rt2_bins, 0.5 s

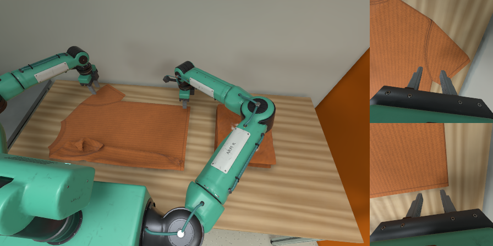R 676 -206 110, 1 -1 -100, 100 1 1, 42. L 719 282 116, 1 -1 -100, 100 0 1, 42. Base. Camera 21 -258 884, 56 4 -83, 9 -100 1

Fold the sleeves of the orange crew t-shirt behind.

0 136 127 117 128 128 128 157 144 130 120 128 128 128 157 128 128 128
